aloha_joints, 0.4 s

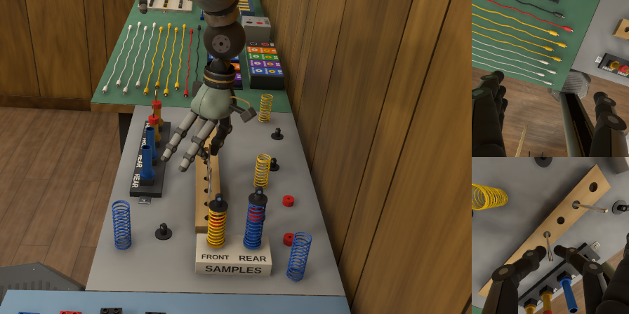R joints 108 29 -126 97 -65 15 -60, 527 -199 911, -8 -5 -100, -81 -58 9, 10, tips 0 -15 145, 23 102 129, 0 13 147, -23 102 129. L joints 140 49 -130 123 -74 26 -114, 445 276 1079, 0 0 -100, 0 -100 0, 126, tips 0 76 145, 23 -74 147, 0 -74 147, -23 -74 147. Torso joints 751. Base. Camera 312 -1001 1451, 27 79 -55, 96 -27 8
[2.440, 0.857, -2.273, 2.141, -1.289, 0.449, -1.988, 1.00, 0.000, 0.076, 0.145, 0.023, -0.074, 0.147, 0.000, -0.074, 0.147, -0.023, -0.074, 0.147, 1.885, 0.498, -2.201, 1.700, -1.143, 0.265, -1.046, 0.08, 0.000, -0.015, 0.145, 0.023, 0.102, 0.129, 0.000, 0.013, 0.147, -0.023, 0.102, 0.129, 0.751, 0.000, 0.000, 0.000]

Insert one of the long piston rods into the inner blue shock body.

[2.440, 0.856, -2.273, 2.141, -1.289, 0.450, -1.988, 1.00, 0.000, 0.076, 0.145, 0.023, -0.074, 0.147, 0.000, -0.074, 0.147, -0.023, -0.074, 0.147, 1.885, 0.497, -2.200, 1.700, -1.143, 0.265, -1.045, 0.00, 0.000, -0.009, 0.145, 0.023, 0.102, 0.130, 0.000, 0.006, 0.147, -0.023, 0.102, 0.130, 0.751, 0.000, 0.000, 0.000]
